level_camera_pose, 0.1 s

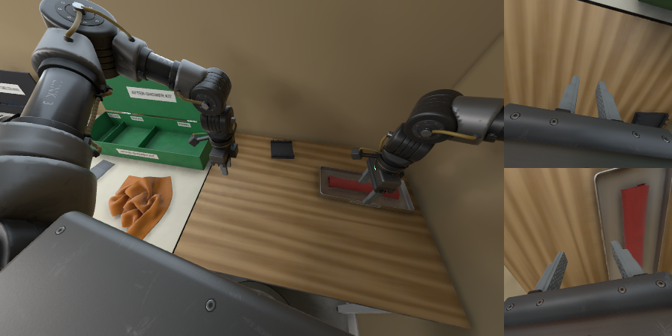R 368 495 314, 0 100 0, 20 0 98, 70. L -91 495 406, 0 100 0, 21 0 98, 27. Base. Camera 1436, 0 77 63, 100 0 0
R592624328500600500520500598070 L477624351500600500521500598027 B500500500

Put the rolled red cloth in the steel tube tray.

done
